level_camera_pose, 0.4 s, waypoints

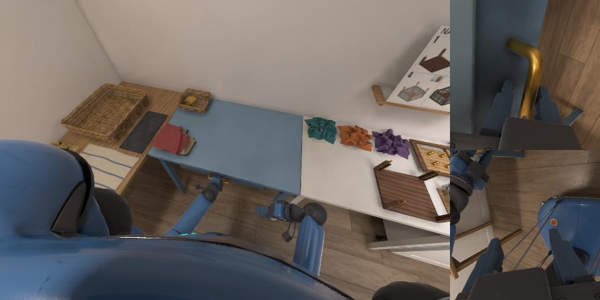R 171 750 170, -59 78 20, 78 61 -10, 60. L -38 915 397, 19 71 68, -19 70 -68, 31. Base. Camera 1610, 0 83 56, 100 0 0
R543688293441578520578561490060 L490729349519571568481570432031 B500500500

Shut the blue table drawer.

R543687293 L488720340518571568481570432031
